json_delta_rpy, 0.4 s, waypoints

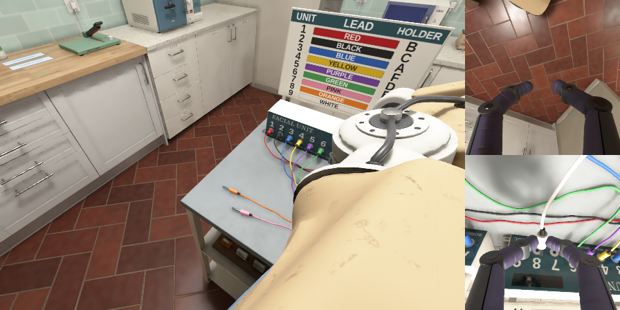R 43 -644 86, 7 -45 -89, 99 16 0, 7, tips 0 -13 145, 0 11 146. L 325 294 188, 8 5 -100, -51 86 0, 25, tips 0 21 146, 0 -20 147. Base. Head -55 44. Camera 63 -69 590, 41 -59 -70, -82 -57 0

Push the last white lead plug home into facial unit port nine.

{"right": {"position": {"x": -33.7, "y": -34.3, "z": -31.4}, "rotation": {"roll": 0.1, "pitch": -0.1, "yaw": -9.3}, "grip": 0.00, "thumb": {"thumb_x": 0.0, "thumb_y": 10.0, "thumb_z": -4.5}, "index": {"index_x": 0.0, "index_y": -14.5, "index_z": -6.5}}, "left": {"position": {"x": -0.1, "y": -0.3, "z": 0.1}, "index": {"index_x": 0.0, "index_y": -0.1, "index_z": 0.0}}, "head": {"pan": 0.1, "tilt": 0.0}}
